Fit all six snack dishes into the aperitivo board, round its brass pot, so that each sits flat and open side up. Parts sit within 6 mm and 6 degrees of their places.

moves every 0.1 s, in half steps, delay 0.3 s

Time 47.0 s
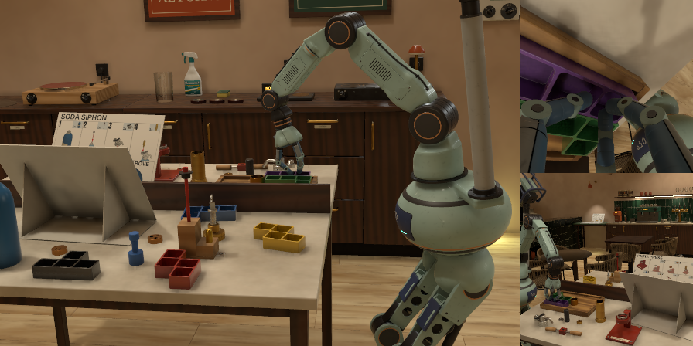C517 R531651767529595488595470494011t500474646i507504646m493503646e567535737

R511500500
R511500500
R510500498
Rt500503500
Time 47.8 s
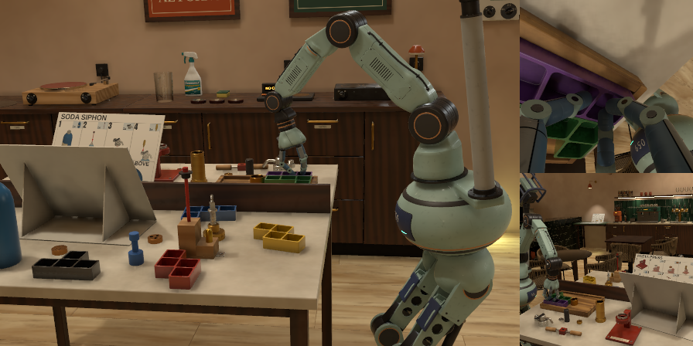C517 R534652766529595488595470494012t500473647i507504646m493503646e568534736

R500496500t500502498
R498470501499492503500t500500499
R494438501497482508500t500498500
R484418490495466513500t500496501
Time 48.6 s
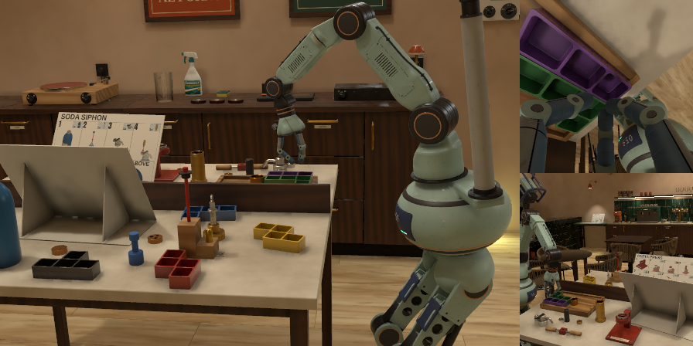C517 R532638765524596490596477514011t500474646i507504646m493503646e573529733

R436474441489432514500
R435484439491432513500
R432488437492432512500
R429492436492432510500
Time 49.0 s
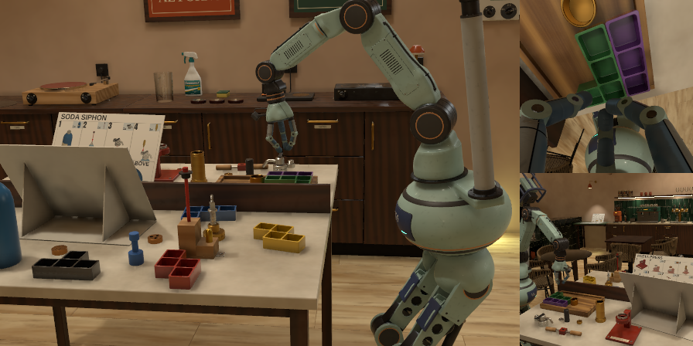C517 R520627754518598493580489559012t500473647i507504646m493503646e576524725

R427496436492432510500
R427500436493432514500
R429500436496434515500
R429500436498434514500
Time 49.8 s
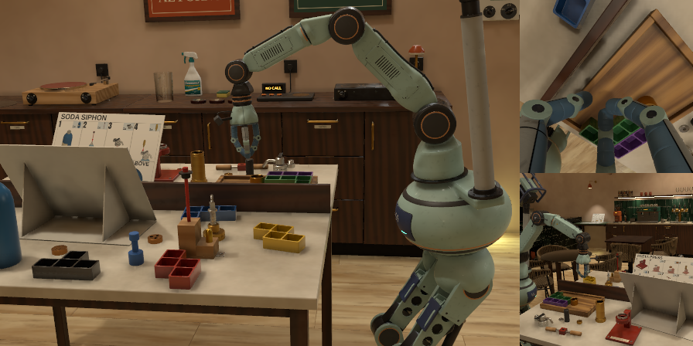C517 R488625726506600497489503599012t500474647i507504646m493503646e565531715

R430512437500430511500
R433518440500432511500
R435526444501432513500
R438536445504430514500
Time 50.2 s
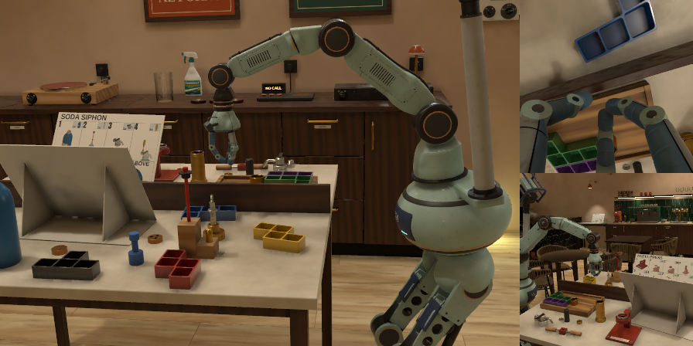C517 R472626711500600498439502579012t500474647i507504646m493503646e557539709

R444548449506434513500
R456566461508442512500
R471582476507450510500
R485580487507464510500
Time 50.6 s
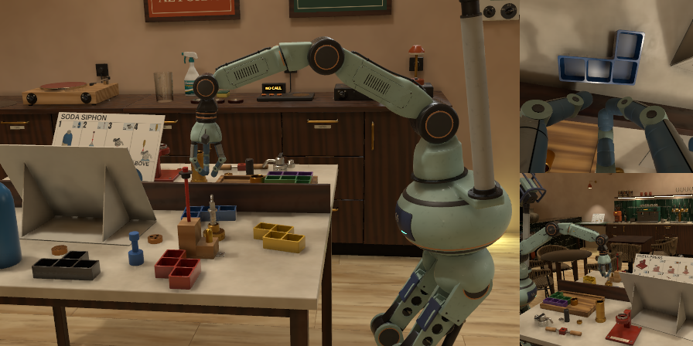C517 R458633699493600498408495538012t500474647i507504646m493503646e548550704

R497566497506478508500
R502538499
R503514501
R501502502500500500500
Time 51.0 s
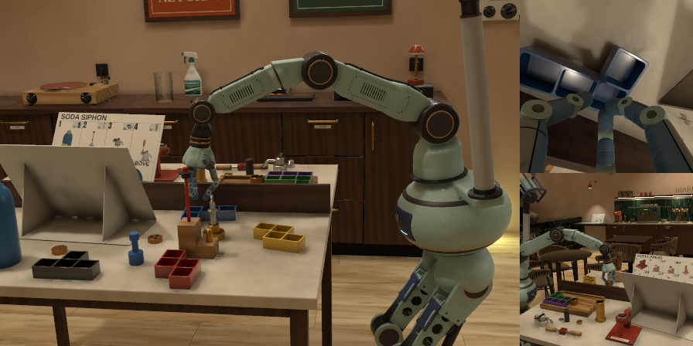C517 R452649694487599500401487506012t500474647i507504646m493503646e543560700

hold
hold
R499502503
R501506506
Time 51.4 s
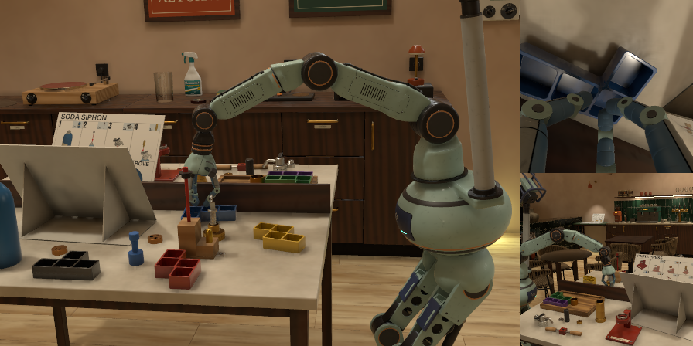C517 R453653694486599501401486503012t500474647i507504646m493503646e542561700

R500508509
R500506509500498500500
R500506509
R501508506
R502510504
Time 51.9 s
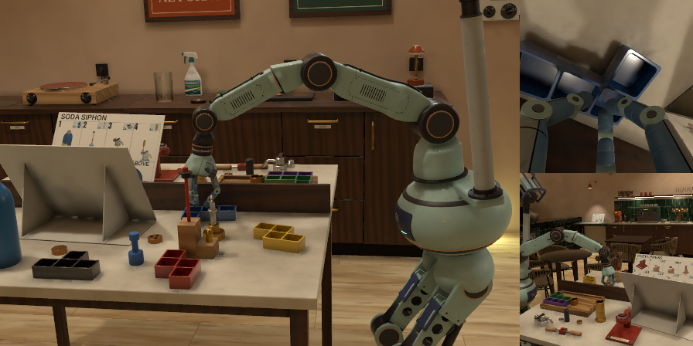C517 R453654695486599501401486503012t500474647i507504646m493503646e542561700

R500512500
R500512500
R500510500
R500510500
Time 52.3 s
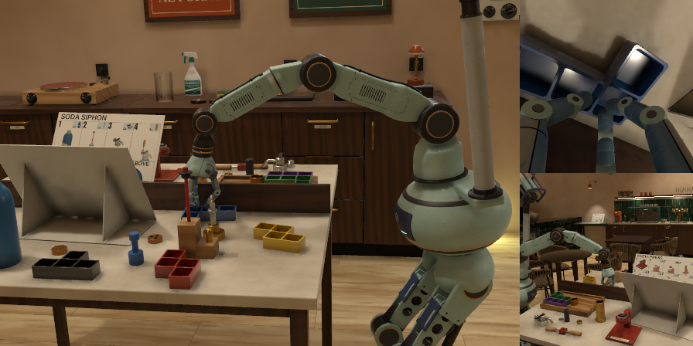C517 R453656697486599500401486502012t500474647i507504646m493503646e542562701

R500512500
hold
hold
hold
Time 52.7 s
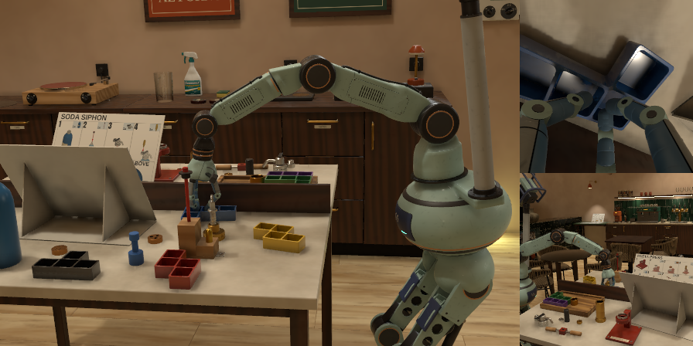C517 R453658697486599500401486502012t500474647i507504646m493503646e541563701

Rt500506500i497499501m503499500
R500502500
Rt500506500
R499502498t500506500
R499502498t500506500i497499499
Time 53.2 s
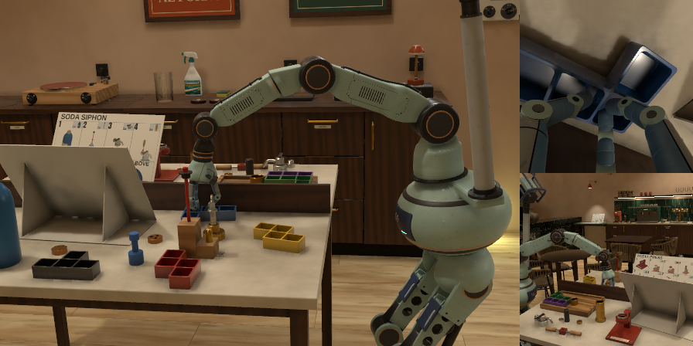C517 R453659697486599500401486502011t500474647i507504646m493503647e541564701

Rt500505498i492496496m508497496
Rt500513493i481490487m519490487
Rt500515491i477487482m524488482
R500500500t500512494i480490486m521491486
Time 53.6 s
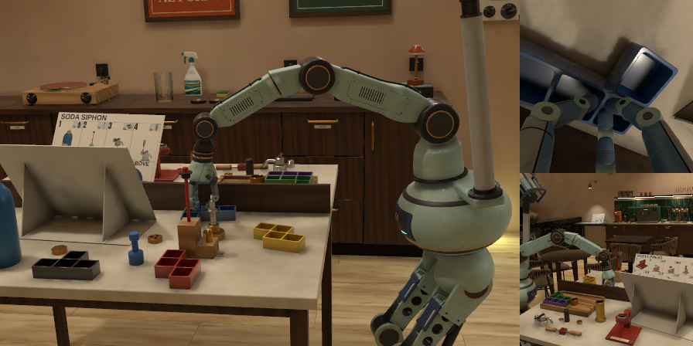C517 R453659697486599500401486502006t500482647i506503648m493502648e541564701

Rt500513493i478490484m523490483
Ri478490483
Rt500515492i476489482m525489482
Rm525489481
Rm526488481
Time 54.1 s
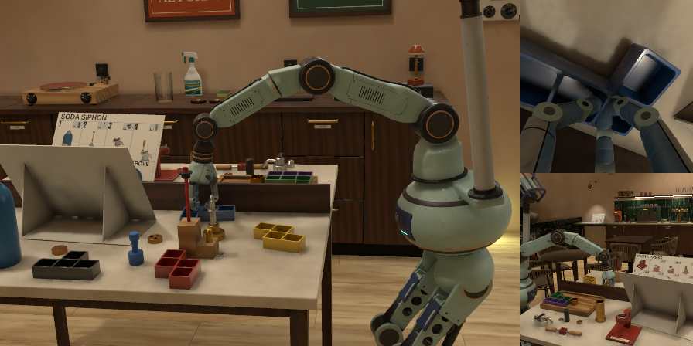C517 R453660697486599500401486502000t500486645i505500646m495500646e541564701

Rt500516491i474488480m526488480
Rm527488479
Rt500517490i473487479m527487478
Rm528487478
Rt500518490i473487478m528487477
Ri472487477
Rt500518489i472486476m529486476
Rt500519489i471486476m530486475
Ri471486475
Rt500520488m530486474
Ri470485474
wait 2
R500474500
R500448500498500501500
R502422499m531486474
R503400501498502501500
R504388505
R507382510
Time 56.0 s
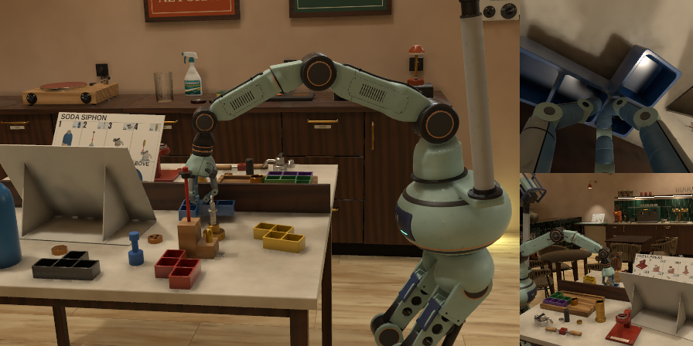C517 R453652697486599500401486502000t500486645i505500646m495500646e542561701

R514382520497502499500
R523386531
R531394545499502498500
R540406554
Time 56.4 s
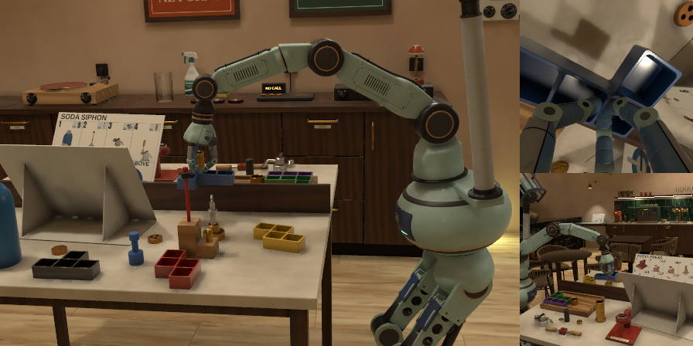C517 R454628698485599499401485503000t500486645i505500646m495500646e547551702

R548418568501504497500
R558432579501504497500
R564448587501504497500
R565464589501504497500
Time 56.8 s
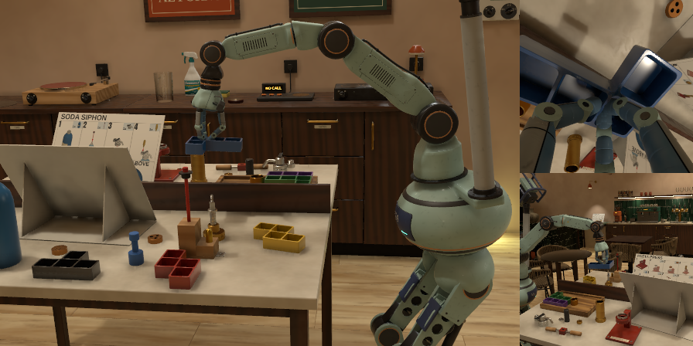C517 R461606708485599499401485505000t500486645i505500646m495500646e556540706

R567478595501506497500
R567494595
R565518591501504497500
R560544583501504497500
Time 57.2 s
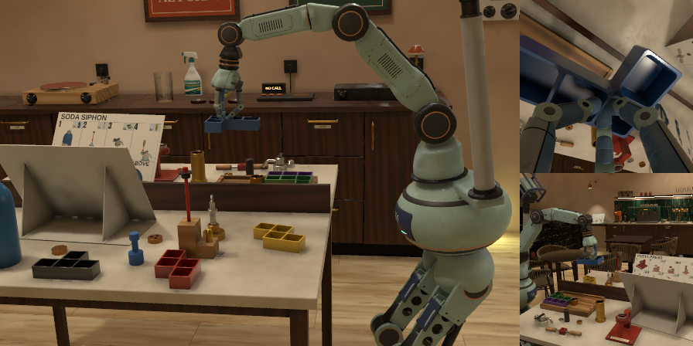C517 R475596728486599500401486508000t500486645i505500646m495500646e567528713

R548574566501504497500
R535594548499504498500
R520608530499504498500
R511612515499502498500
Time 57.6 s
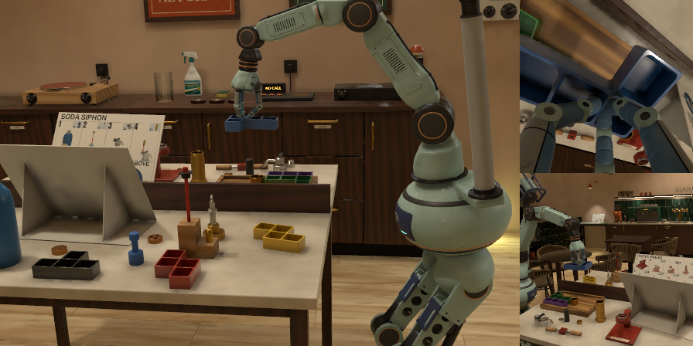C517 R489603747487599500401487511000t500486645i505500646m495500646e576522718

R505608506
R502598504498502501500
R500580500
R502562499
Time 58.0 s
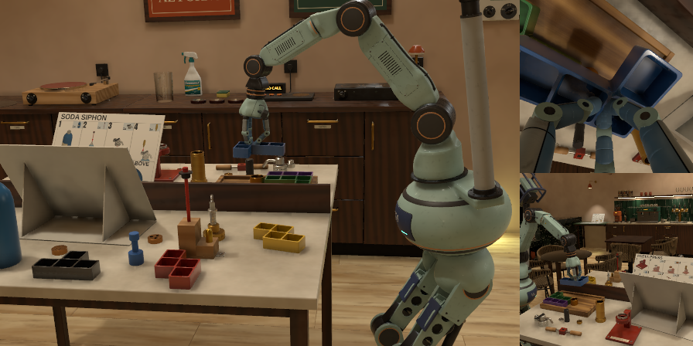C517 R493627752488599499402488513000t500486645i505500646m495500646e573526722

R501532497
hold
R500498500
hold
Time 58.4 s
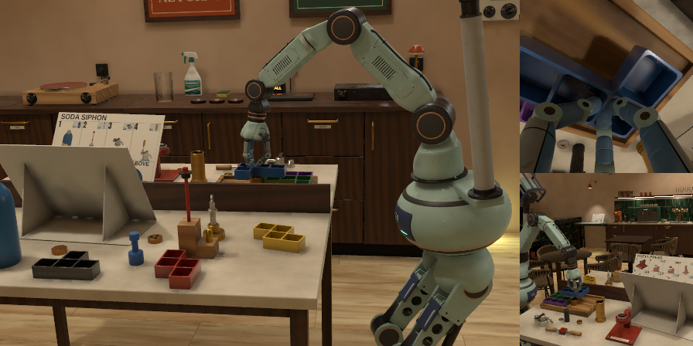C517 R493643753488599498402488514000t500486645i505500646m495499646e566531725

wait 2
R487498519499500498500
R472498541501498497500
R462500552501498497500
R461500555501498497500
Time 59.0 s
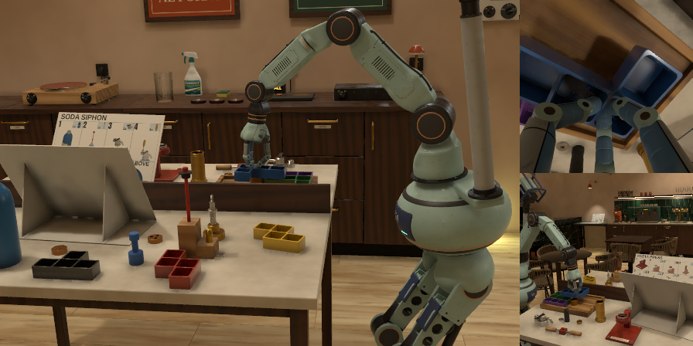C517 R493644752487599499402488514000t500486645i505500646m495499646e566532725

R462498557501498497500
R462498552501500497500
R466498546501500497500
R473498538
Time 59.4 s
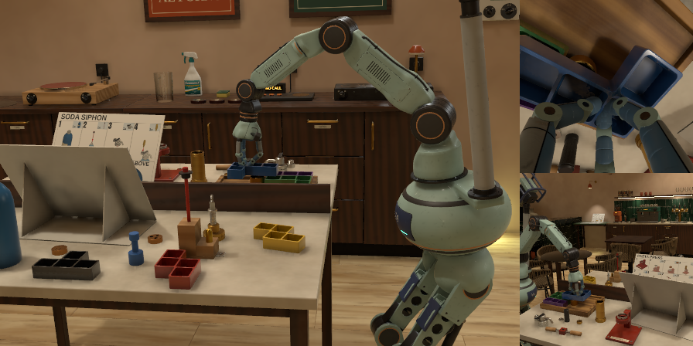C517 R486644763490599499401490513000t500486645i505500646m495499646e560539731

R486498522502500499500
hold
hold
hold
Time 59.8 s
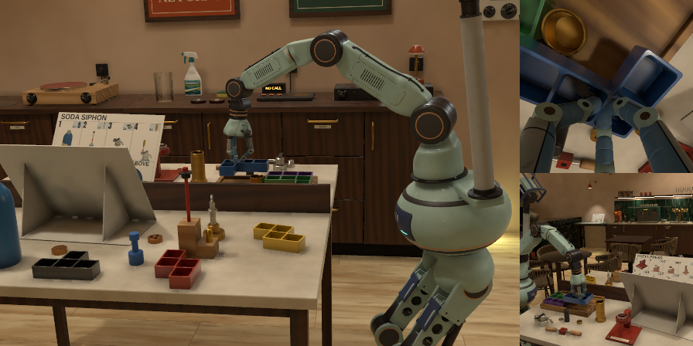C517 R478644773492600499401492512000t500486645i505500646m495499646e555549737

R500500500
R498504501500498500500
R496506500
R497508499
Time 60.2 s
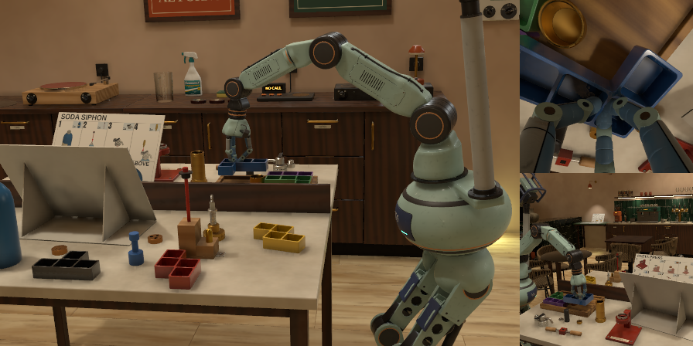C517 R478644774492600500401492512000t500486645i505500646m495499646e555550737

R500510500
R502510499
R500510500
R500510500
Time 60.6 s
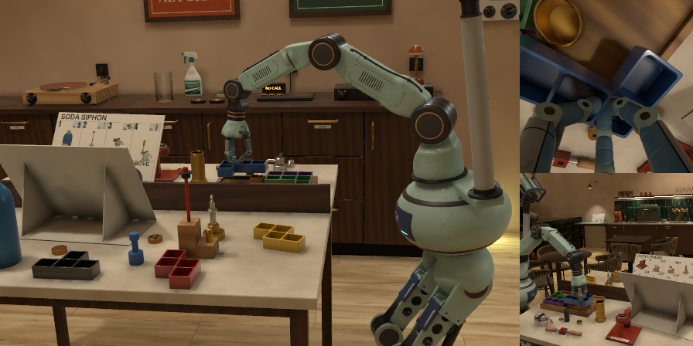C517 R477645774492600500401492511000t500486645i505500646m495499646e554551737

R500510500
R500510500
R500508500
R502508499
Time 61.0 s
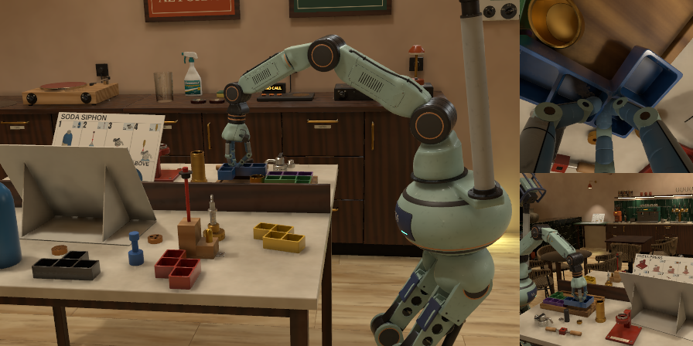C517 R477648774492600500401492511000t500486645i505500646m495499646e553552738

R502510499
R500510500
R500510500
R500510500
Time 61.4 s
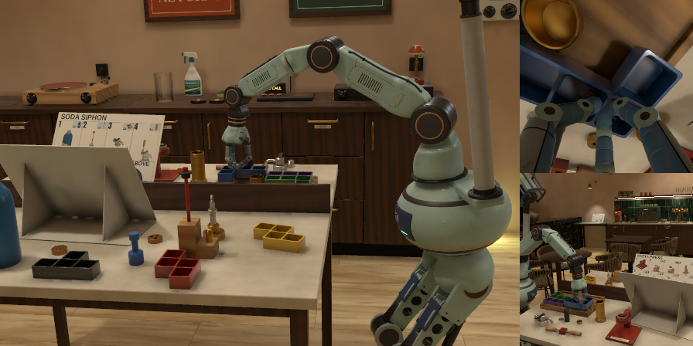C517 R477650774492600500401492511000t500486645i505500646m495499646e553553738

R502510499
R500506500
R499504503
R499502503
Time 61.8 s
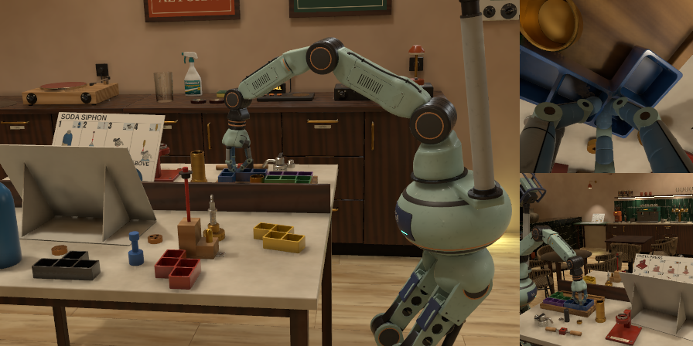C517 R477653774492600500401492511000t500486645i505500646m495499646e552554738

R500502500
R500502500
hold
hold
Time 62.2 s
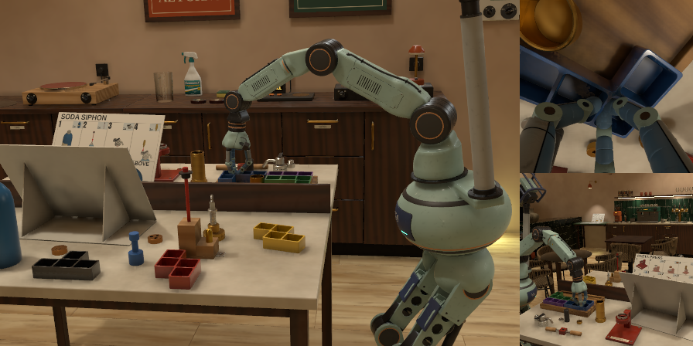C517 R477654774492600500401492511000t500486645i505500646m495499646e552555739

R500500500t500499498i489497493m512497492
Rt500491498i501503499m500504499
Rt500492497
Rt500492497m500503499
Rt500493501
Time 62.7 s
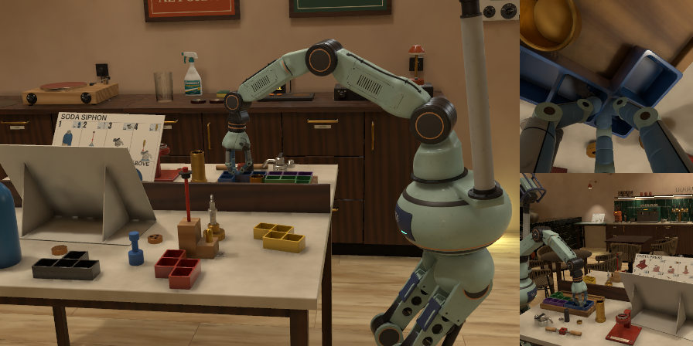C517 R477655774492600500401492511001t500485645i505500646m495500646e552555739

Rt500496504
hold
hold
Rt500501501
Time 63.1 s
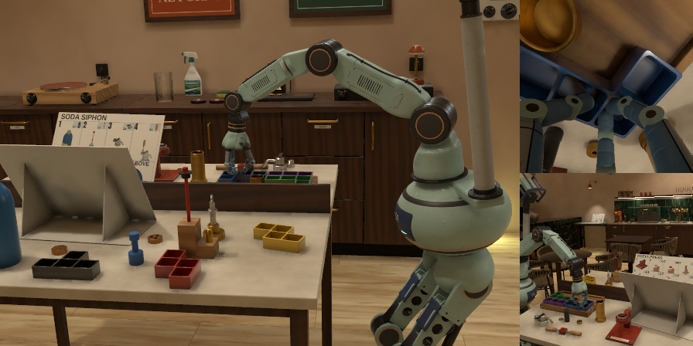C517 R477655774492600500401492511010t500475642i507503646m494502645e552555739

hold
Rm501501500
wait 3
R500502500
hold
hold
R500470500502508499500
R499436494502518499500m502501499
R501412478503530503500m501500499
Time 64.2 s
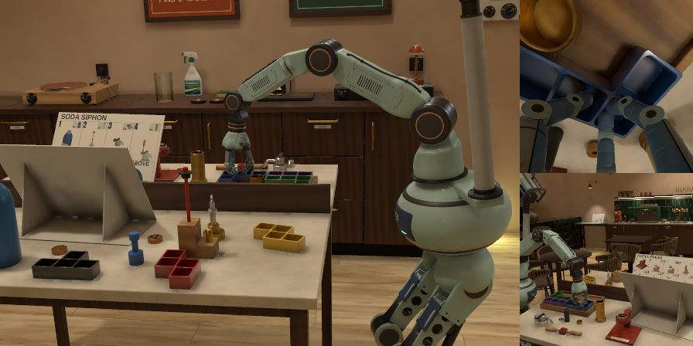C517 R477655774492600500401492511011t500474646i507503646m494503645e552555739

R503406459505538506500
R503418428507540515500m501500500
R504438402507540521500
R506460387505538526500
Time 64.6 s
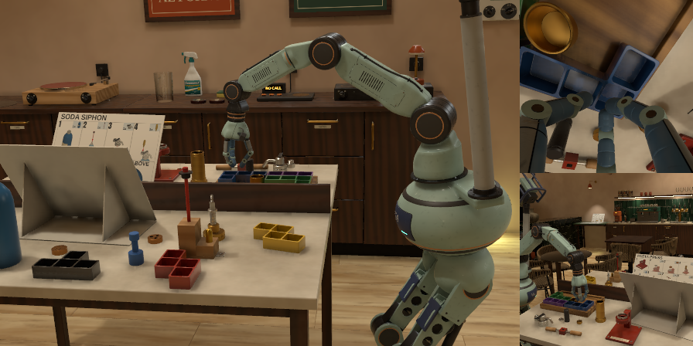C517 R477643772491600503403491524011t500474646i507503646m494503646e555548735

R505474381502536530500
R505488381496532530500
R507494380490528531500
R512498381484528527500
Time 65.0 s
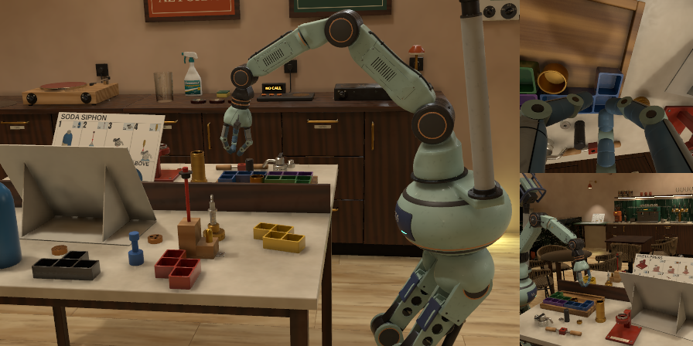C517 R478629753478597513418475551011t500474646i507503646m493503646e566531721

R515498379478528523500
R520498379474526516500
R523498382474526510500
R529498384472528502500
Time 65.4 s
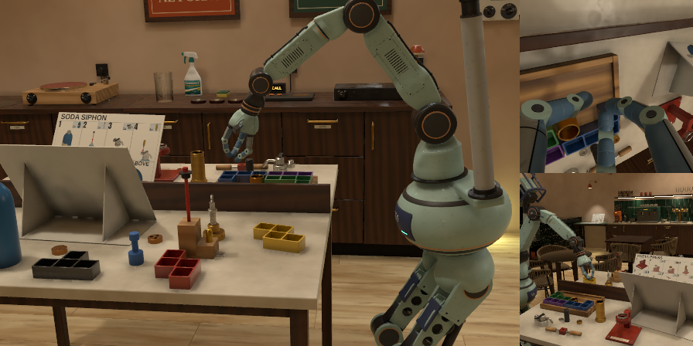C517 R479627727460591514439462569011t500474646i507503646m493503646e575522709

R533500384473530493500
R540498385476530485500
R543498386477532478500
R549498390482534471500
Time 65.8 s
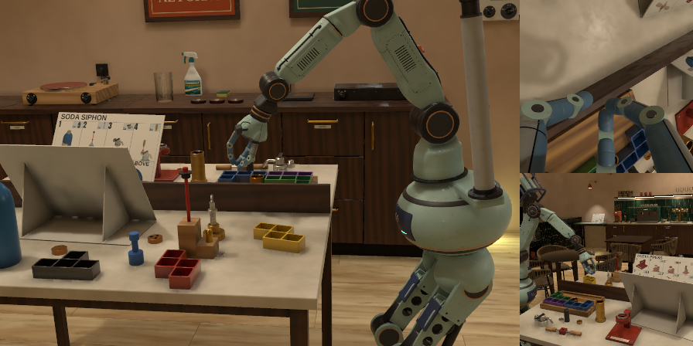C517 R484626701455589507458472586011t500474646i507503646m493503646e581519702

R552502393488536464500
R552508393496540462500
R554520392503544463500
R551540400509546467500
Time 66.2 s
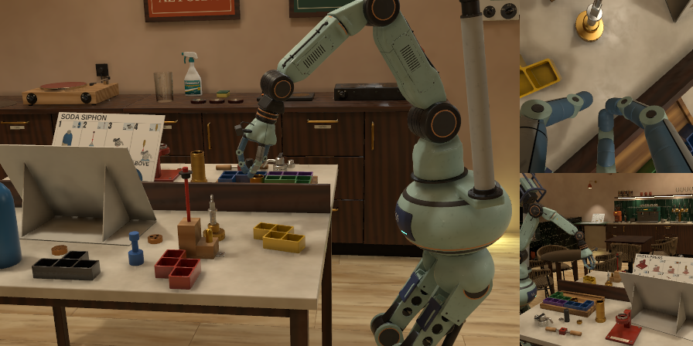C517 R494626676469595502478491597011t500474646i507503646m493503646e582519696

R547560410514550472500
R532580439514544483500
R519592465511538491500
R507582486505528498500
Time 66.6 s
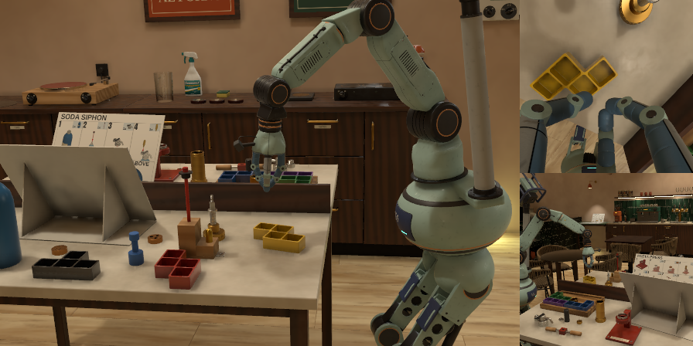C517 R507630654496599510509490599011t500474646i507503646m493503646e575526684

R501564497503518501500
R501536502503510501500
R500512500
hold
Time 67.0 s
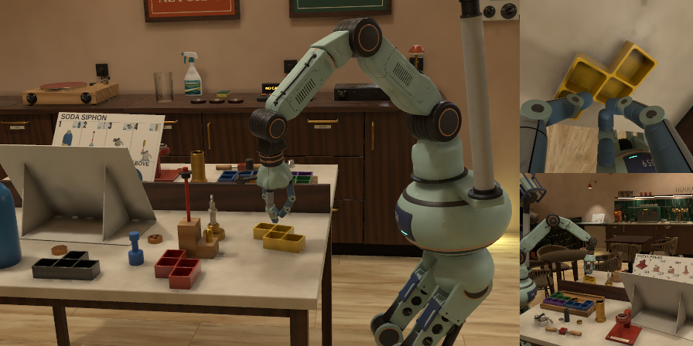C517 R512648645508598518535480591011t500474646i507503646m493503646e566538673

hold
R501500502
R500502504
R501506508
